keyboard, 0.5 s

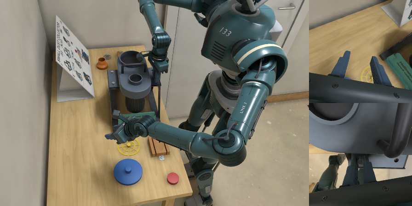R 62 863 997, -4 100 1, -43 -3 90, 12. L -109 899 701, -61 69 39, 53 0 85, 45. Base. Camera 1084, 5 72 70, 100 -6 0

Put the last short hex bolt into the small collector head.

R> r1 q1 z15
